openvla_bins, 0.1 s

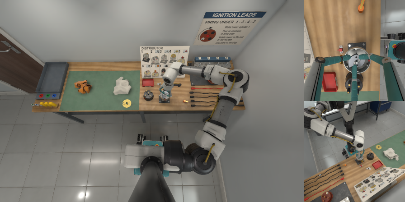R 124 -68 1099, 3 30 95, -57 79 -23, 27, tips 0 -19 199, 18 11 200, -17 10 199. Base. Camera 1921, 0 -36 -93

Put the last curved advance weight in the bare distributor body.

128 128 128 128 128 127 17 128 128 128 128 128 128 128 128 128 128 128 128
